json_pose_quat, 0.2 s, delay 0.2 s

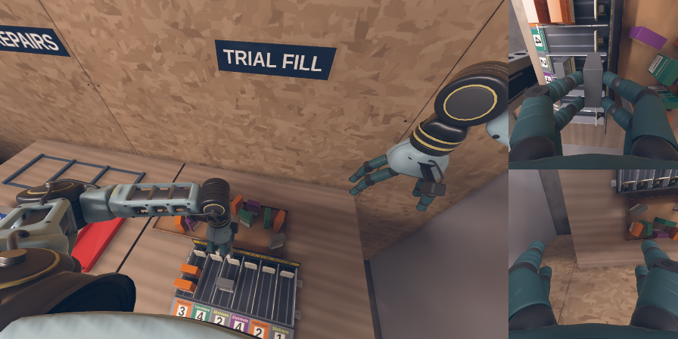R 441 -181 443, 0 0 -100, 0 100 0, 112, tips 19 -66 131, 19 66 131, -19 66 131, -19 -66 131. L 305 175 205, -9 0 -100, 99 6 -9, 17, tips 19 17 130, 19 -17 130, -19 -17 130, -19 17 130. Base. Head 17 49. Camera 129 23 786, 63 20 -75, 30 -95 0
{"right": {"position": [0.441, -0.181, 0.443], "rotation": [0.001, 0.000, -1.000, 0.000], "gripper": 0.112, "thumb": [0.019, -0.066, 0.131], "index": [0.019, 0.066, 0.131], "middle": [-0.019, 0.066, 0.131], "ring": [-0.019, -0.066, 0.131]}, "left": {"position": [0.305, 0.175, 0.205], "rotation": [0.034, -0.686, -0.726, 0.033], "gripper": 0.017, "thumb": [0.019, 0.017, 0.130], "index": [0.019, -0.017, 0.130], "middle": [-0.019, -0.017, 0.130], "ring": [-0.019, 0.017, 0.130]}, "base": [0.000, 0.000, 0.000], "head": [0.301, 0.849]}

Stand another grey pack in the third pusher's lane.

{"left": {"position": [0.275, 0.148, 0.204], "rotation": [0.042, -0.674, -0.737, 0.045], "gripper": 0.003, "thumb": [0.019, 0.011, 0.128], "index": [0.019, -0.007, 0.127], "middle": [-0.019, -0.008, 0.127], "ring": [-0.019, 0.007, 0.127]}}
